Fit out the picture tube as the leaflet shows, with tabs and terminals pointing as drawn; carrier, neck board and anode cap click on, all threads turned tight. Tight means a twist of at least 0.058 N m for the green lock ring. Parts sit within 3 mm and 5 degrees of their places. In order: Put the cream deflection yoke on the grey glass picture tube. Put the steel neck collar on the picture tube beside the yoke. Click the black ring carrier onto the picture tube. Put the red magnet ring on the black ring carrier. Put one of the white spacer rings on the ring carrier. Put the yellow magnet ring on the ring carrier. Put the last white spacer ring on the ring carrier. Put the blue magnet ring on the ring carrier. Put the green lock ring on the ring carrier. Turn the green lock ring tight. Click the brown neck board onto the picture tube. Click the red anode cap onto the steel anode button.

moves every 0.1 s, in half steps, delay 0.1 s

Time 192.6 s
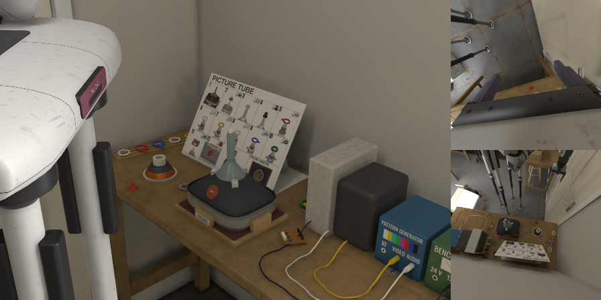C527 R353633584497600500444498583110e320592502

hold
R503500501500506500500
R505498503499518503500
R508498506499528503500
R514500510497536505500
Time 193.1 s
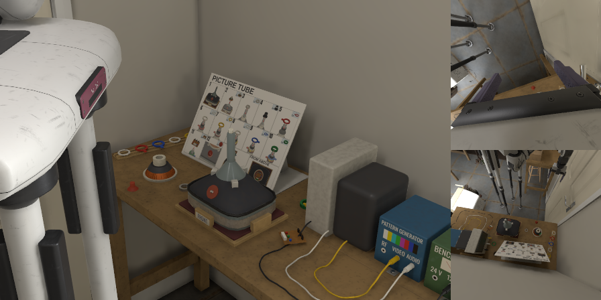C527 R354632584496600500453498588110e320593503

R516502512497538505500
R519502513497540505500
R521504514499540504500
R524506518499540504500
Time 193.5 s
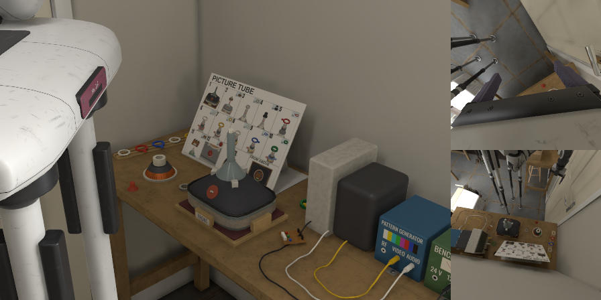C527 R358633587493600500479499598110e321593508

R527508519500540506500
R527510519500540506500
R529510520499540504500
R530510522499538504500
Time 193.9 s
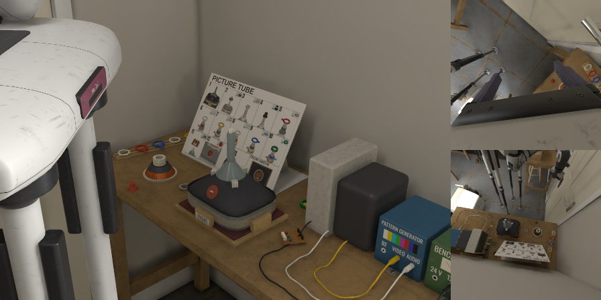C527 R364635591489599502511499599110e321595515

R532512523501538504500e505514536
R532514523502540506500e504516534
R532514523502540506500
R535514525502540506500
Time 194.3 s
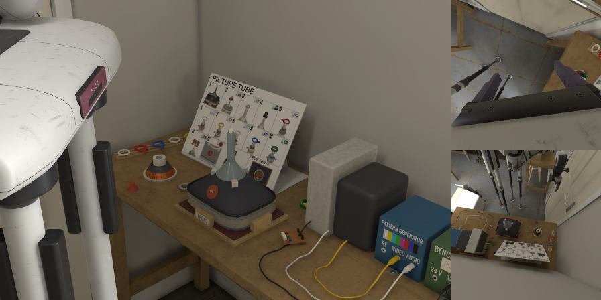C527 R370638596487599506537499593110e323597522

R537514526501540504500
R537516526503540503500
R536516527503538503500
R537518526504538505460
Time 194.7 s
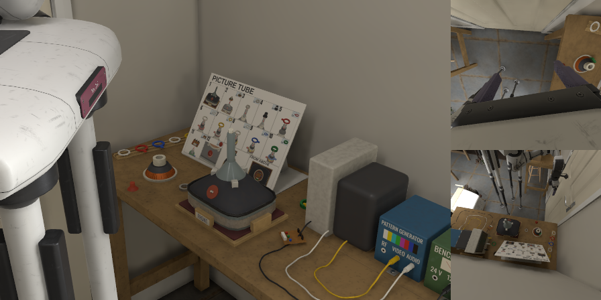C527 R378641601486598512561499579110e325599528

R540518527504540505460
R540518527503540503460
R541518529505540503500
R541518529505538503460
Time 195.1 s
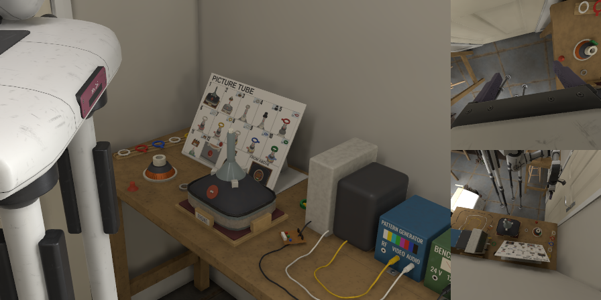C527 R385644606488598517579499562091e327602535

R542520529505540503471
R542520529505540503500
R542520529504540501500
R542520529504538501500
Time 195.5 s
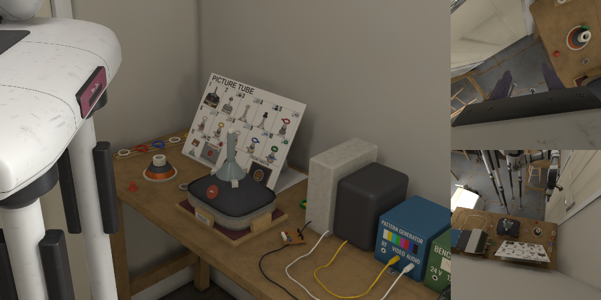C527 R394648612492597523593499537062e330605541

R542520529504538501500e513526529
R542522529505540503500
R542522527504540501500
R542522527506540500500
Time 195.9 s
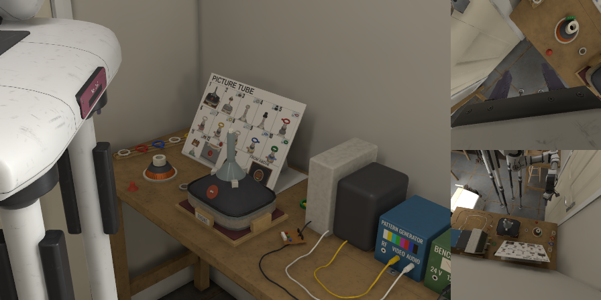C527 R402653618497596527599500511062e333609547

R544522528506540500500
R542522529506540500500
R544524526506540498500
R542524527506540498500
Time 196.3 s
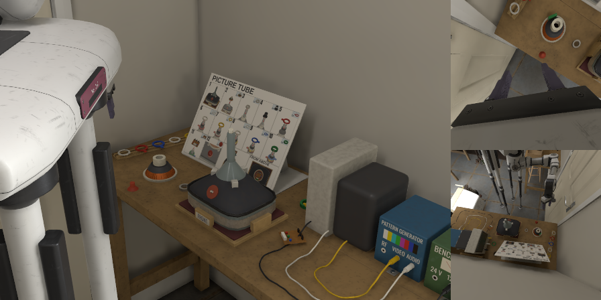C527 R412658624507595531598499479062e335614551

R544524526506540498500
R544524526504538499500
R543524524504538499500
R541524523506540498500
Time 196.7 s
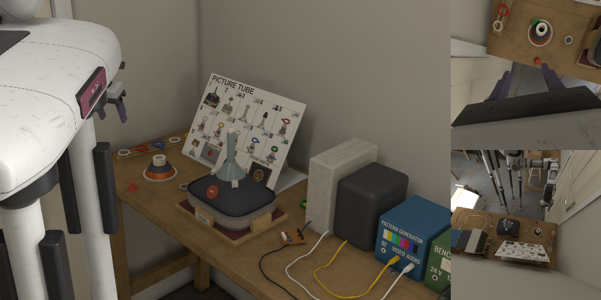C527 R419662628515594530590499457062e339619556

R539524523505540496500
R539524523505540496500
R541526523505540496500
R540526521505540496500
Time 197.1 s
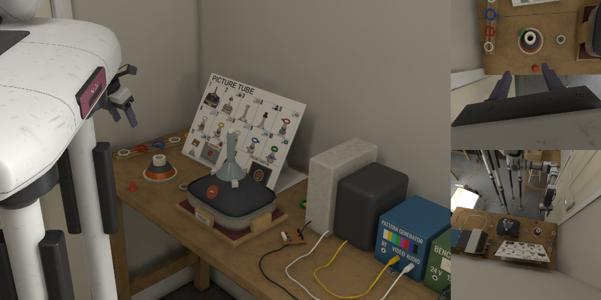C527 R427667633525593528574500433062e343625560

R538526520503538497500
R535528518503538497500
R535528518503540495500
R534528516503540495500
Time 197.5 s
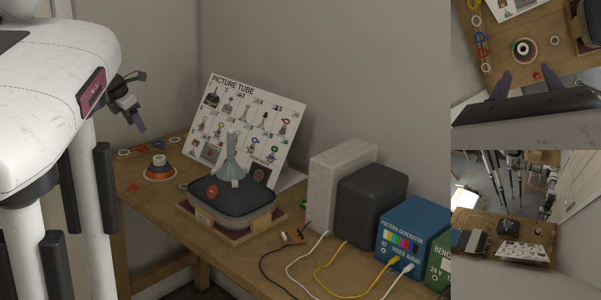C527 R436673637536591520550499414062e348631564

R532526515503540495500
R531528513503540495500
R529528514503540495500
R527530513503540495500
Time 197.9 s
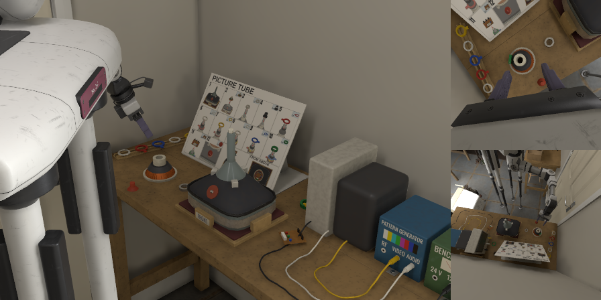C527 R441678640543590512528500404062e354636568

R524530511501540496500
R522530510501540496500
R521530506501540496500
R516532505501538496500
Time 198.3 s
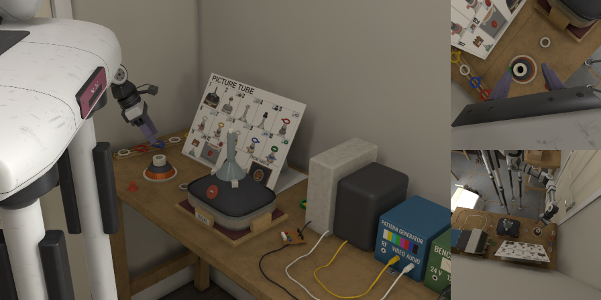C527 R446684642547588500500500400062e361641572

R513532502500538494500
R509532501500538494500
R506528500501534496500
R504522499499526498500
